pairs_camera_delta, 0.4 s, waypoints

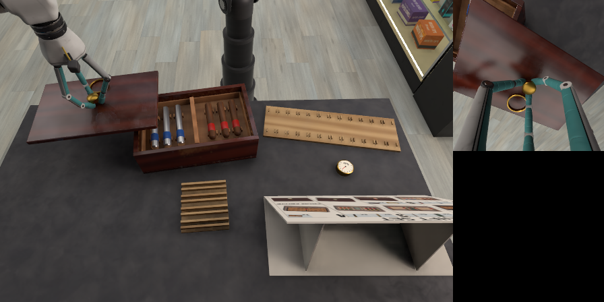R -345 -132 717, 1 53 85, -100 8 -4, 13, tips 0 -12 198, 11 7 199, -11 7 199. Base. Camera 1541, -2 -53 -85

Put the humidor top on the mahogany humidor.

position x=+165 y=-4 z=-2 rotation rx=+0.4 ry=-1.1 rz=-2.3 grip=+9 thumb thumb_x=+0 thumb_y=+23 thumb_z=-9 index index_x=-28 index_y=-18 index_z=-15 middle middle_x=+29 middle_y=-19 middle_z=-15 | base forward=+0 left=+0 turn_left=+0.0
